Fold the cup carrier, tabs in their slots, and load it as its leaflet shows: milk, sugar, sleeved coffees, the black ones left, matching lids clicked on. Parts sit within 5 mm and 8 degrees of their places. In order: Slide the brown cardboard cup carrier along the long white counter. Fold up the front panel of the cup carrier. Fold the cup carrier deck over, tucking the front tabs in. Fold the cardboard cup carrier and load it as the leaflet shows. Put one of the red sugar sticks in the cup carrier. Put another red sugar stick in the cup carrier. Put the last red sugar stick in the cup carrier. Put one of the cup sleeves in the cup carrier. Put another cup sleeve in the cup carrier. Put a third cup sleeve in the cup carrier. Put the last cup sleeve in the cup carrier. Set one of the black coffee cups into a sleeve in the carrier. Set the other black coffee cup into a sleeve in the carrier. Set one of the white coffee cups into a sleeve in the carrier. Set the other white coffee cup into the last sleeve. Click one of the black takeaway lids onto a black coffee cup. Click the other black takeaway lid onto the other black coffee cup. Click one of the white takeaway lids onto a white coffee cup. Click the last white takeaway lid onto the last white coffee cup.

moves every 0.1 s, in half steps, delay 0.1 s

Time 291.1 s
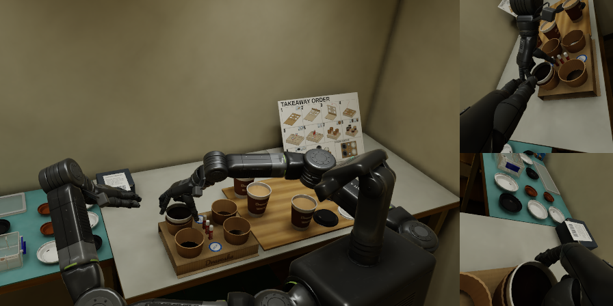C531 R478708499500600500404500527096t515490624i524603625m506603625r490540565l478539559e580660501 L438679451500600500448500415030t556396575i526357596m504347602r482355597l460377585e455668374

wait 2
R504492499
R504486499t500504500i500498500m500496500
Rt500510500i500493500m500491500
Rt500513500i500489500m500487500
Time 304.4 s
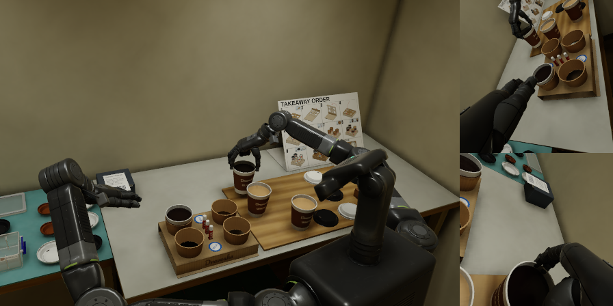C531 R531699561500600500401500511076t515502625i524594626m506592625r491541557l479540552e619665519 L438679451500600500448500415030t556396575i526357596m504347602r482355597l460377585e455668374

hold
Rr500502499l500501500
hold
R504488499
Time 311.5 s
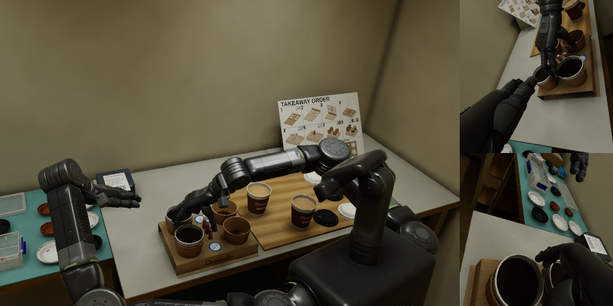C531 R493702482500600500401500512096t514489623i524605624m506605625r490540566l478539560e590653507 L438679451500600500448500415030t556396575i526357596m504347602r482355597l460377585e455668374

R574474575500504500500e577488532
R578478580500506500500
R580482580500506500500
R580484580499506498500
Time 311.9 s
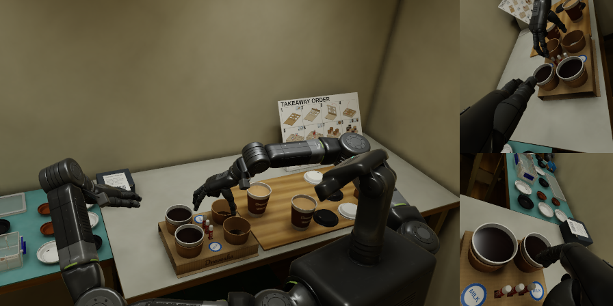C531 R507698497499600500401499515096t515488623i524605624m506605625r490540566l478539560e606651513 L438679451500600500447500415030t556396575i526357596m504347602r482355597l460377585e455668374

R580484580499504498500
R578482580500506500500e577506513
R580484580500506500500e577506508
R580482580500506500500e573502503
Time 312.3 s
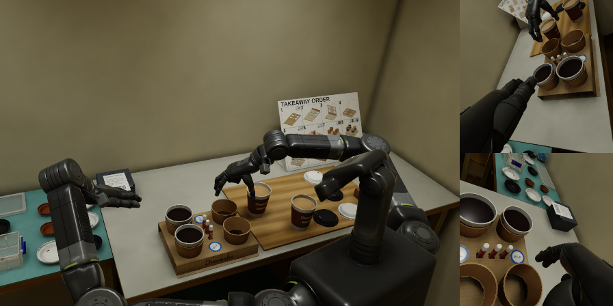C531 R523695514499600500402499519096t515488623i524605624m506605625r490540566l478539560e623653518 L438679451500600500448500415030t556396575i526357596m504347602r482355597l460377585e455668374

R577486578
R571492574500504500500
R564500564499504498500
R547508547
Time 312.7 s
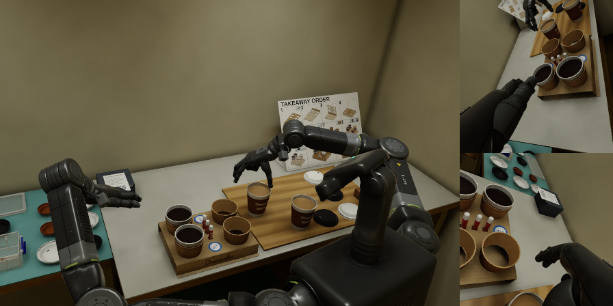C531 R538693529499600500402499522096t515488623i524605624m506605625r490540566l478539560e638655518 L438679451500600500448500415030t556396575i526357596m504347602r482355597l460377585e455668374

R529514528500502500500
R516510514
hold
hold
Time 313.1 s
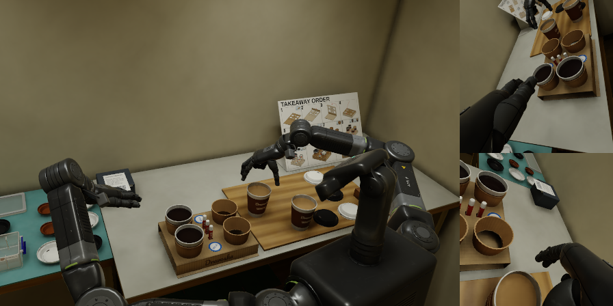C531 R543695535500600500403500523096t515488623i524605624m506605625r490540566l478539560e643658518 L438679451500600500448500415030t556396575i526357596m504347602r482355597l460377585e455668374

hold
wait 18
R501518497
R501536497
R502544499
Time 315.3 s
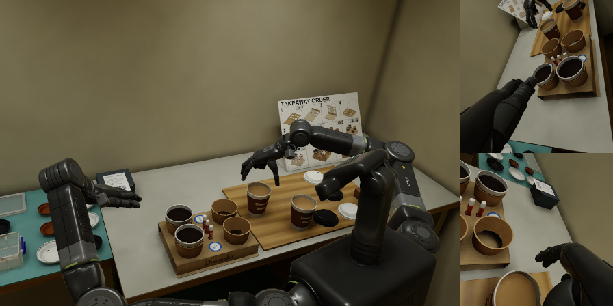C531 R543696535500600500403500523096t515488623i524605624m506605625r490540566l478539560e643658518 L438679451500600500448500415030t556396575i526357596m504347602r482355597l460377585e455668374

R503536501e501512502
R502524499e498502501
R503516497e498502501
hold
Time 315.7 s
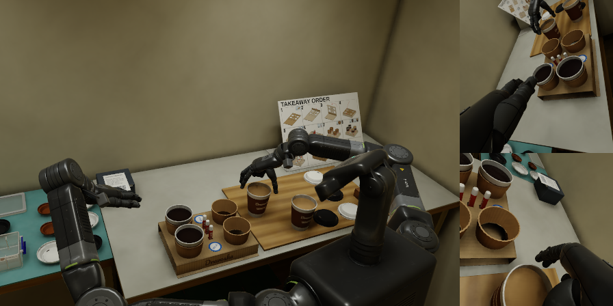C531 R543704535500600500403500523096t515488623i524605624m506605625r490540566l478539560e644661518 L438679451500600500448500415030t556396575i526357596m504347602r482355597l460377585e455668374

R504502499
hold
Rt500511502i500491501m500495500
Rt500517502i500485501m500489500
R502498499t500516501i500486501m500489500
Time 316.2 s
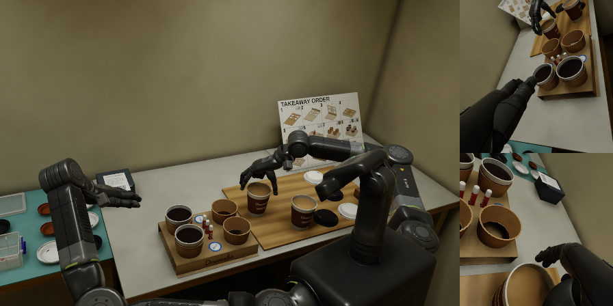C531 R543705535500600500403500523096t515490623i524603625m506604625r490540566l478539560e644661518 L438679451500600500448500415030t556396575i526357596m504347602r482355597l460377585e455668374

Rt500510500i500495500m500489500
Rt500502500m499500500
Rt501510501i499493501m500498500r500500498l501500498
Rt501518501i499489501m500495500r500500497
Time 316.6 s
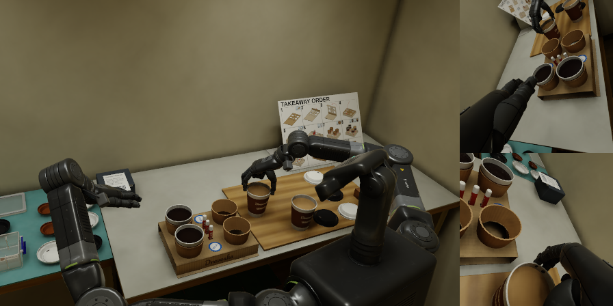C531 R543705535500600500403500523079t515500624i524594625m506594626r490540566l478539560e644661518 L438679451500600500448500415030t556396575i526357596m504347602r482355597l460377585e455668374

Rt501521501i499488501m500492500l501500497
Rt501522499i499486500m500491499r500500497l501500497
Rr500500497
Rr500500497l500500498
Rr500500497l500500498
R502492499
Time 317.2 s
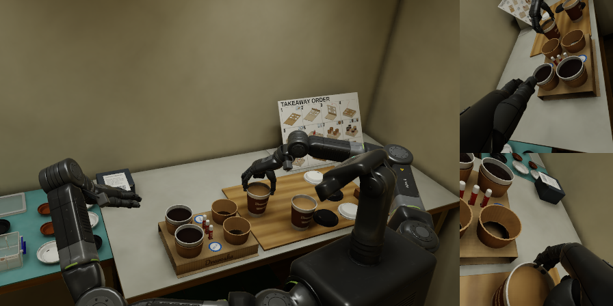C531 R543705535500600500403500523075t515502624i525592625m506592625r490540561l479539555e644661518 L438679451500600500448500415030t556396575i526357596m504347602r482355597l460377585e455668374

R502484499m500493500r500500497l500501498
R502470499
R504456499
R504456499t502522500r499501498l500501498
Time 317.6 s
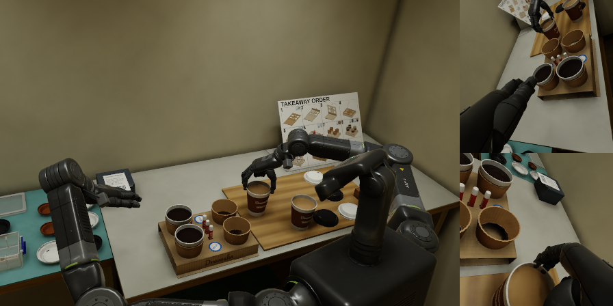C531 R543703535500600500403500523075t515502624i525592625m506592625r491540558l479540553e644660518 L438679451500600500447500415030t556396575i526357596m504347602r482355597l460377585e455668374

R502472499
hold
R502496499r500502499l500501499
hold
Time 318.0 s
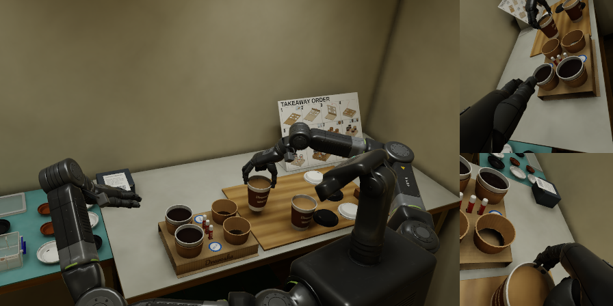C531 R543698535500600500403500523075t515502624i525592625m506592625r490541556l478541551e643658518 L438679451500600500448500415030t556396575i526357596m504347602r482355597l460377585e455668374

R504494499
R504482499
R501468497
R496452495
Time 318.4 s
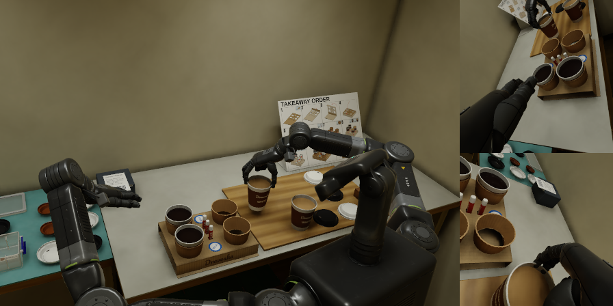C531 R543697535500600500403500523075t515502624i525592625m506592626r490543556l478542550e643658518 L438679451500600500447500415030t556396575i526357596m504347602r482355597l460377585e455668374

R491442493
R479432484e469462496
R463428473500502500500
R443438459502504499500
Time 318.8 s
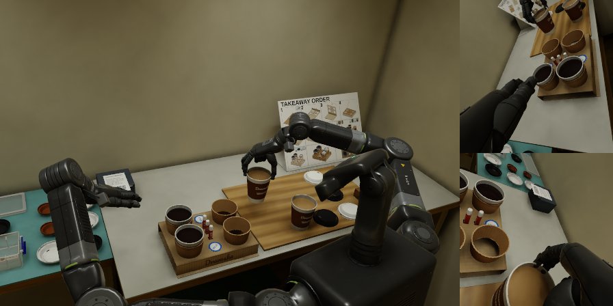C531 R540687533500600500403500523075t515502624i525592625m506592625r490543556l478542550e640653518 L438679451500600500448500415030t556396575i526357596m504347602r482355597l460377585e455668374

R426458448500504500500
R421478446500504500500
R425492451e426480489
R436502457501504502500e438480486
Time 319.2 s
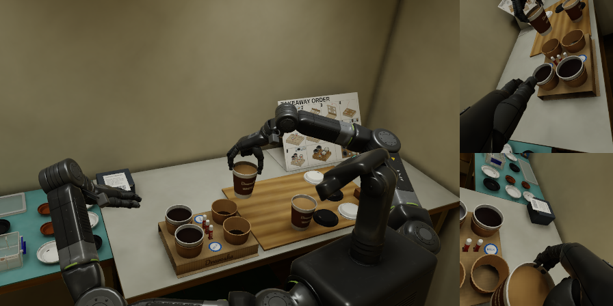C531 R526678524500600500403500526075t515502624i525593625m506592626r490543556l478542550e627647516 L438679451500600500448500415030t556396575i526357596m504347602r482355597l460377585e456668374

R449506465
R467512474
R481514483
R495512493
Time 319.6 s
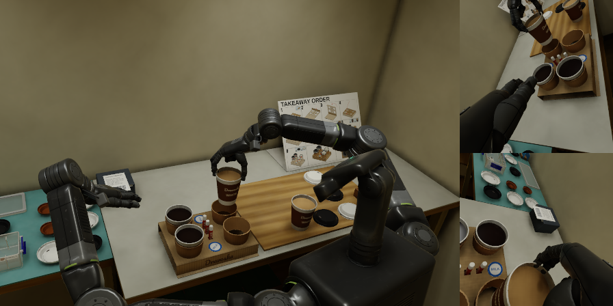C531 R515680517500600500404500527075t515502624i525593625m506592626r490543556l478542550e616644514 L438679451500600500447500415030t556396575i526357596m504347602r482355597l460377585e455668374

hold
hold
hold
R503506497
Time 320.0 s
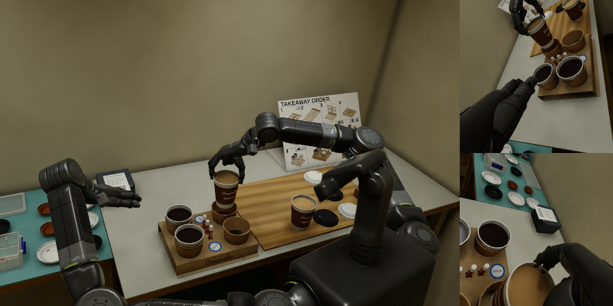C531 R514682516500600500404500527075t515502624i525593625m506592626r490543556l478542550e615645514 L438679451500600500447500415030t556396575i526357596m504347602r482355597l460377585e455668374

R504516494
R505530496
R504540499
R504552501
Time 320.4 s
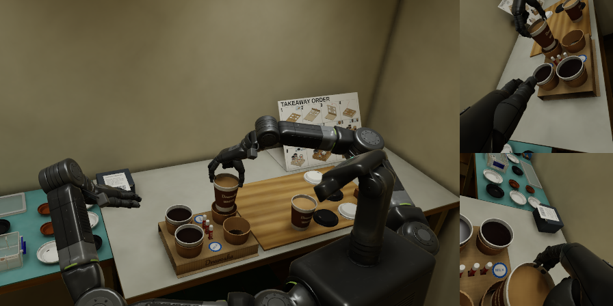C531 R514686515500600500404500527075t515502624i525593625m506592626r490543556l478542550e616647515 L438679451500600500448500415030t556396575i526357596m504347602r482355597l460377585e455668374

R504556499
R504554499e500524506
R504552499e499518504
R502544499
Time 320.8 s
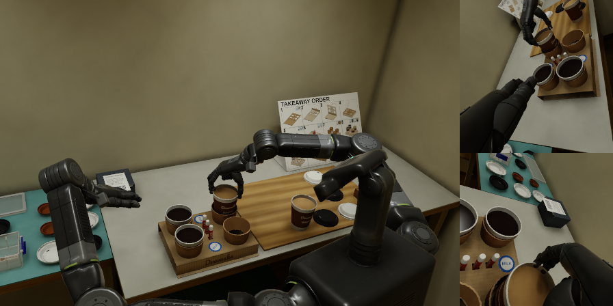C531 R514697515500600500404500527075t515502624i525593625m506592626r490543556l478542550e616652516 L438679451500600500448500415030t556396575i526357596m504347602r482355597l460377585e455668374

R504538499
R502526499
R504520499t500516500i498490500m500494499
R502508499t500505500i499497500m500498500
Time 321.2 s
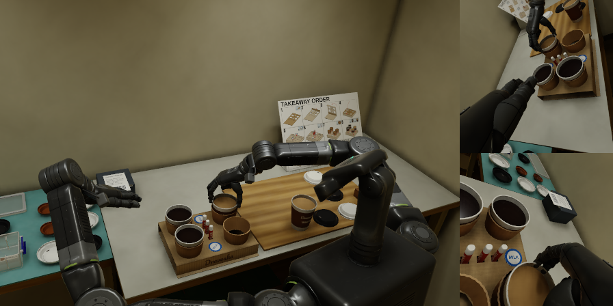C531 R514706515500600500404500527075t515502624i525593625m506592626r490543556l478542550e616656517 L438679451500600500448500415030t556396575i526357596m504347602r482355597l460377585e455668374

Rt500499500i500501500m500501500
Rt500499500i500501500m500502500
Rt500499500i500502500m500502500
Rt500499500i500502500m500503500
Rt500495500i500506500m500505500r500499502l500499501
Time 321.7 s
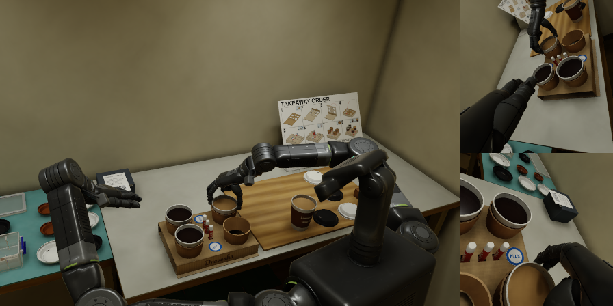C531 R514707515500600500404500527080t515499624i524595625m506594625r490543556l478542550e616656517 L438679451500600500448500415030t556396575i526357596m504347602r482355597l460377585e455668374

Rt500490499i500506501m500509500r500497503l501497503
R504498499i499504501m500507500r500498506l500499504
Rt500496500i499503500r500499504l501498504
Rr500500503l501499505
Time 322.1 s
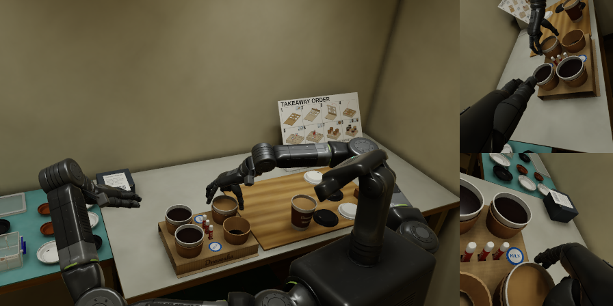C531 R514708515500600500404500527096t515490623i524602626m506603626r490540560l478540554e616656517 L438679451500600500447500415030t556396575i526357596m504347602r482355597l460377585e455668374

Rr500501504
Rl500500503
Rr500500502
Rr500500502l500500501
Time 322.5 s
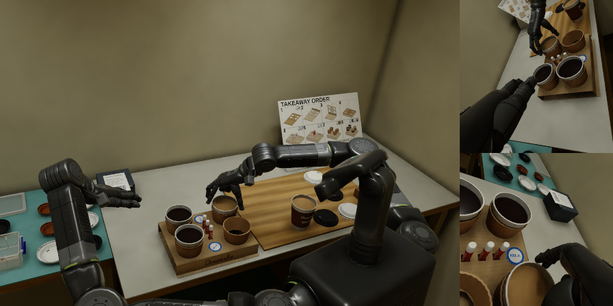C531 R514708515500600500404500527096t515490624i524604625m506603625r490541565l479539559e616656517 L438679451500600500447500415030t556396575i526357596m504347602r482355597l460377585e455668374

hold
Rr500500501
hold
R506488500
R511472500
R528456501t500498500i500501500m500502500
R552450502
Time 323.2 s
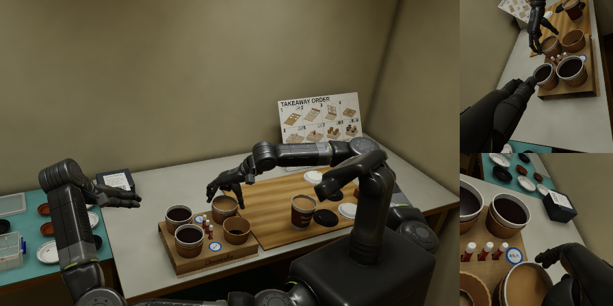C531 R514705515500600500404500527096t515490624i524604625m506603625r490540566l479539559e617656517 L438679451500600500448500415030t556396575i526357596m504347602r482355597l460377585e455668374

R579452506500498500500e571478502
R598462507i500502499
R609472507
R615482507499498498500
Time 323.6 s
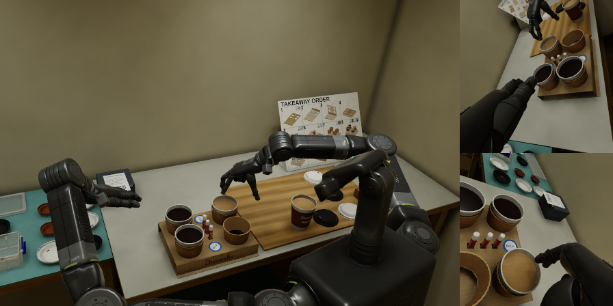C531 R528696516499600501404499527096t515489623i524603625m506605626r490540566l479539559e631652518 L438679451500600500448500415030t556396575i526357596m504347602r482355597l460377585e455668374

R613486508499496498500i500503499
R613488508e604510477
R615488507
R617488507499498498500
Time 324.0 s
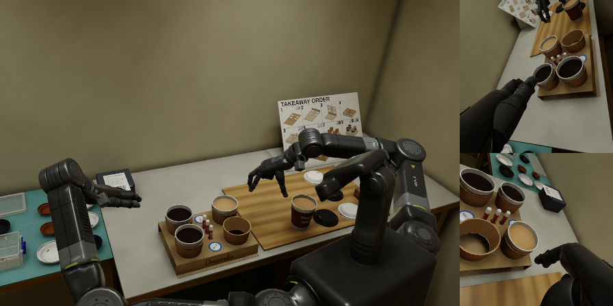C531 R551694518500600501403499525096t515489623i523602625m506605626r490540566l479539559e653654515 L438679451500600500448500415030t556396575i526357596m504347602r482355597l460377585e455668374

R611492507
R600500506
R579508506498498501500
R555516506
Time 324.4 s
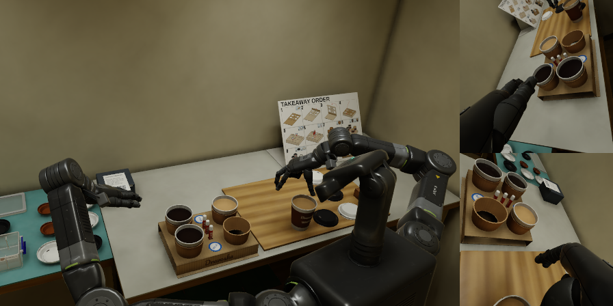C531 R573692520500600501403500524096t515489623i523603625m506605626r490540566l479539559e673659508 L438679451500600500448500415030t556396575i526357596m504347602r482355597l460377585e455668374

R531516504499498498500
R513508500
R504500499
hold
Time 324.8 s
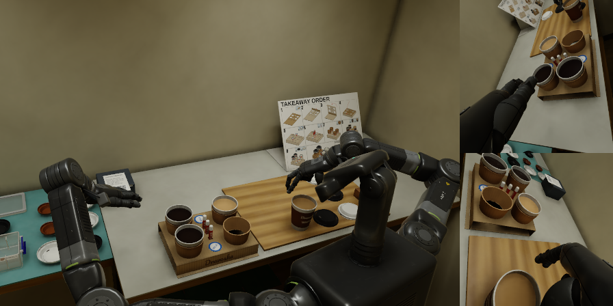C531 R580695520500600500403500523096t515489623i523603625m506605626r490540566l479539559e679663504 L438679451500600500448500415030t556396575i526357596m504347602r482355597l460377585e455668374

hold
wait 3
R499498498
hold
hold
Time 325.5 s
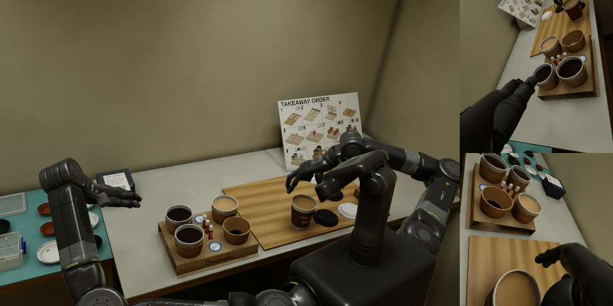C531 R580695520500600500403500523096t515489623i523603625m506605626r490540566l479539559e679662504 L438679451500600500447500415030t556396575i526357596m504347602r482355597l460377585e455668374

hold
R501518497
R501536496e508506497
R503542497e509506495
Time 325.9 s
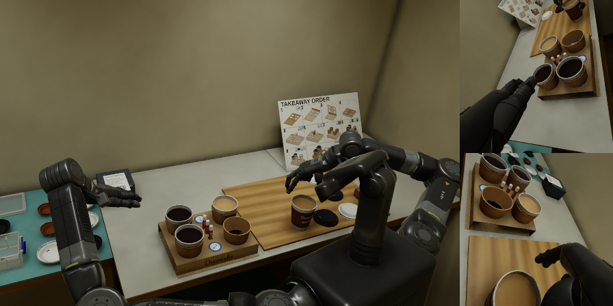C531 R580696520500600500403500523096t515489623i523603625m506605626r490540566l479539559e679663504 L438679451500600500448500415030t556396575i526357596m504347602r482355597l460377585e455668374

R503536497
R502528499
R502516499
R502506499
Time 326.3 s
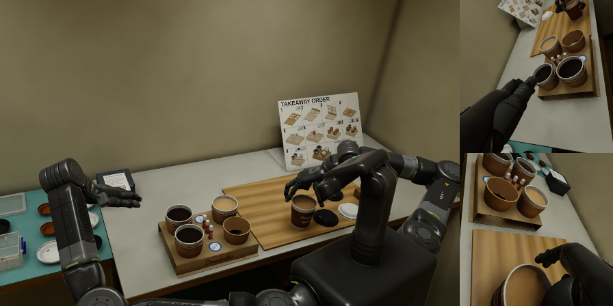C531 R580704520501600500403501523096t515489623i523603625m506605626r490540566l479539559e680664503 L438679451500600500448500415030t556396575i526357596m504347602r482355597l460377585e455668374

hold
hold
Rt500506501i500498500m500498499
Rt500511501i500493500m500492500
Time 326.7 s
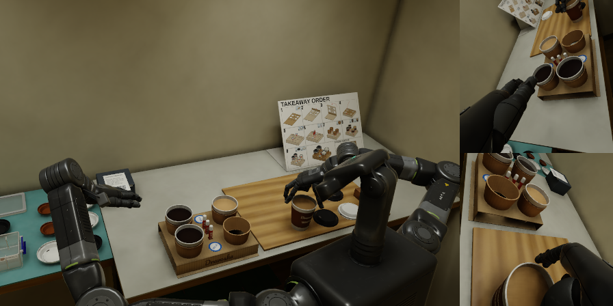C531 R580705520500600500403500523096t515489623i523603625m506605625r490540566l479539559e680664503 L438679451500600500448500415030t556396575i526357596m504347602r482355597l460377585e455668374

Rt500514501i500490500m500488500
Rm500487500
Rt500496501i500501499m500489500
Rt500501501i500498501m500499500r500500499
